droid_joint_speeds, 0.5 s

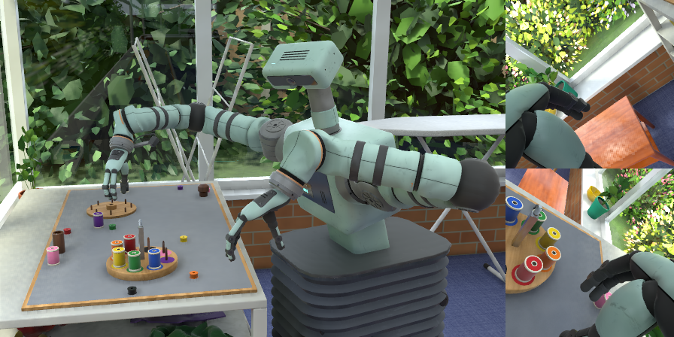R joints 84 83 -58 99 125 -69 6, 578 -259 161, -1 2 -100, 68 74 1, 43, tips 13 11 104, 20 68 106, 5 67 105. L joints -25 103 59 124 111 -82 66, 452 359 212, 0 0 -100, -100 0 0, 81, tips 13 10 103, 18 -89 104, 3 -90 105. Torso joints 140. Base. Camera 872 1299 634, -39 -89 -25, -92 40 0

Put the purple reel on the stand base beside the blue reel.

[-0.28, 0.11, 0.04, -0.52, 0.35, -0.03, -0.75, 0.46, 0.000, 0.000, 0.000, 0.000, 0.000, 0.000, 0.000, 0.000, 0.000, 0.00, 0.00, -0.01, 0.00, -0.01, 0.01, 0.00, 0.00, 0.000, 0.000, 0.000, 0.000, 0.000, 0.000, 0.000, 0.000, 0.000, 0.001, 0.000, 0.000, 0.000]
